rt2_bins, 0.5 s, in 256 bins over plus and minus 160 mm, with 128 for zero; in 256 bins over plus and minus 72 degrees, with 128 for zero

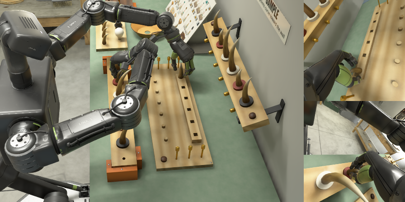R 331 239 88, -9 10 -99, -74 66 13, 7, tips 15 36 124, 24 56 125, 6 60 125, -10 43 56, -22 42 51. L 596 288 54, -1 1 -100, -71 71 1, 39, tips 15 -20 124, 24 -74 126, 6 -74 125, -10 -40 66, -22 -39 59. Base. Camera 305 -970 1089, 10 72 -69, 99 -12 2

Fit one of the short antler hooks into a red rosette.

0 128 128 130 128 128 128 216 128 112 132 129 134 129 128 142 134 128 128 128 128 128 128 128 128 126 128 128 128 232 128 115 129 128 140 128 128 141 128 128 128 128 128 128 128 128 128 128
